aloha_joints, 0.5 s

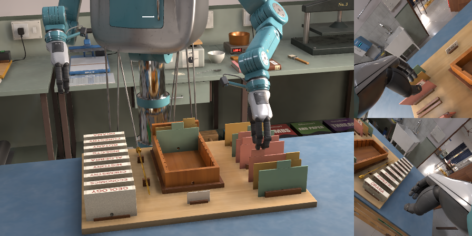R joints 11 12 -23 111 17 -78 -1, 422 -111 242, 0 0 -100, 87 49 0, 25, tips 15 27 125, 21 66 125, 4 67 125. L joints 4 42 -12 81 19 -49 43, 434 482 137, 0 -1 -100, -88 -48 1, 22, tips 16 -29 124, 21 -65 125, 4 -65 125. Torso joints 580. Base. Camera 1687 702 690, -88 -32 -36, -33 94 -3
[0.073, 0.738, -0.209, 1.414, 0.330, -0.858, 0.746, 0.23, 0.016, -0.029, 0.124, 0.021, -0.065, 0.125, 0.004, -0.065, 0.125, 0.187, 0.211, -0.396, 1.941, 0.300, -1.365, -0.013, 0.26, 0.015, 0.027, 0.125, 0.021, 0.066, 0.125, 0.004, 0.067, 0.125, 0.580, 0.000, 0.000, 0.000]

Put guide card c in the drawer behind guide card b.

[0.099, 0.692, -0.230, 1.304, 0.296, -0.774, 0.732, 0.22, 0.016, -0.028, 0.124, 0.021, -0.065, 0.125, 0.004, -0.065, 0.126, 0.187, 0.211, -0.396, 1.940, 0.301, -1.365, -0.013, 0.26, 0.015, 0.026, 0.124, 0.021, 0.067, 0.125, 0.004, 0.067, 0.125, 0.580, 0.000, 0.000, 0.000]
